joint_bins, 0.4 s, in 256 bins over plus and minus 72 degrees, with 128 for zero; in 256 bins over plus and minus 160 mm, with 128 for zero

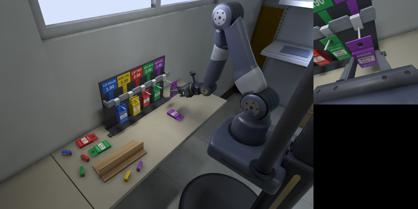R joints 9 44 128 -10 -55 2, 507 -38 140, 89 1 -45, 1 -100 0, 49. Torso joints 541. Base. Camera -53 747 737, 54 -60 -59, -73 -68 2

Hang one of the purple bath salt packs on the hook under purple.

128 128 127 128 129 128 105 128 128 128 128
